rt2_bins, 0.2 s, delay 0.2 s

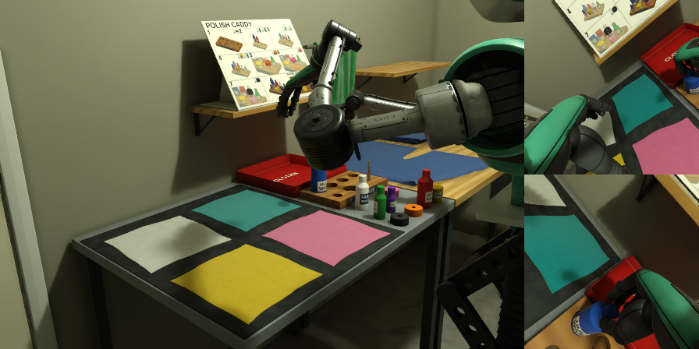R 659 -157 939, 3 -1 -100, 94 33 3, 17, tips 15 30 124, 22 61 126, 4 62 126, -12 54 122, -27 56 109. L 522 85 1136, 0 0 -100, -100 0 0, 96, tips 15 12 123, 21 -106 124, 4 -106 125, -12 -107 122, -28 -104 102. Base. Camera -217 1057 1365, 65 -70 -30, -74 -67 -3

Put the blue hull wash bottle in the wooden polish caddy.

0 128 128 128 128 128 128 192 128 125 128 128 130 128 128 129 127 128 130 128 128 130 128 128 128 128 128 128 128 0 128 128 128 128 128 128 128 128 128 128 128 128 128 128 128 128 128 128
